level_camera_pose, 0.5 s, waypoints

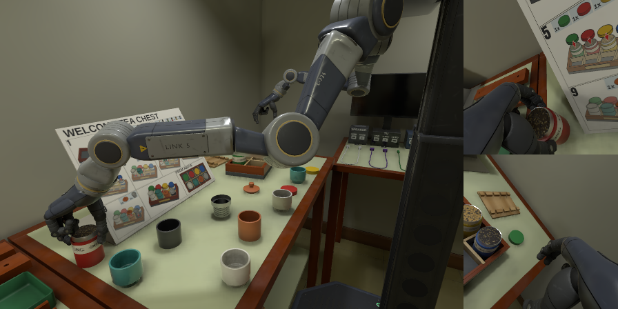R 163 214 1216, 0 100 0, -99 0 13, 67, tips 15 6 124, 24 88 125, 6 88 125, -10 40 66, -21 39 59. L -315 311 440, 0 100 0, 99 0 -13, 50, tips 15 -13 125, 24 -78 125, 6 -78 126, -10 -40 66, -22 -39 59. Base. Camera 368, -1 30 95, 100 3 0
R541553554500600500401500513067t500500500i500500500m500500500r500500500l500500500 L421578360500600500599500487050t500500500i500500500m500500500r500500500l500500500 B500500500

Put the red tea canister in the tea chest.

L421578360500600500599500487032t502475496i499511499m500511498r500500496l501500496
